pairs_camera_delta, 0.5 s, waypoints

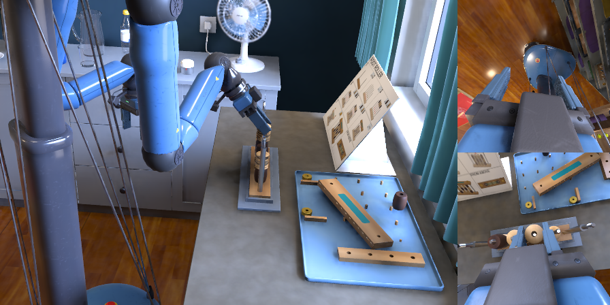R 105 -77 1529, 61 72 33, -6 46 -89, 36. L -307 -74 1745, -4 88 47, 68 37 -64, 94. Base. Camera 832, 4 -88 -47

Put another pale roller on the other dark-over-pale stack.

R: position x=-1 y=+19 z=+10 rotation rx=+0.1 ry=-0.1 rz=+0.0 grip=+10 | L: position x=+0 y=+0 z=+0 | base forward=+0 left=+0 turn_left=+0.0
